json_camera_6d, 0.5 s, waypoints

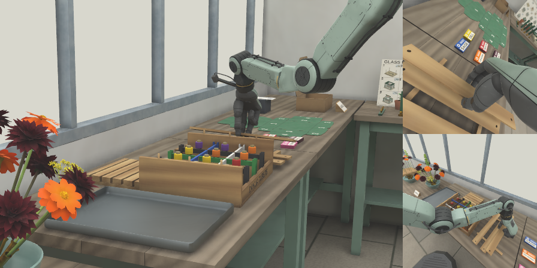R 143 -6 1990, -13 99 -2, 43 7 90, 40, tips 18 25 149, 30 84 150, 8 83 150, -13 52 67. Base. Camera 467, 1 -98 -20
{"arm": {"position": [0.143, -0.006, 1.990], "rotation": [-0.893, -0.107, 0.437, 0.432, 0.071, 0.899], "gripper": 0.040, "thumb": [0.018, 0.025, 0.149], "index": [0.030, 0.084, 0.150], "middle": [0.008, 0.083, 0.150], "ring": [-0.013, 0.052, 0.067]}, "base": [0.000, 0.000, 0.000]}

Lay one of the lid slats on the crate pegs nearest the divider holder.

{"arm": {"position": [0.120, -0.067, 1.935], "rotation": [-0.967, -0.091, 0.238, 0.237, 0.024, 0.971], "gripper": 0.025, "thumb": [0.018, 0.036, 0.147], "index": [0.030, 0.080, 0.149], "middle": [0.008, 0.078, 0.148], "ring": [-0.013, 0.052, 0.067]}, "base": [0.000, 0.000, 0.000]}
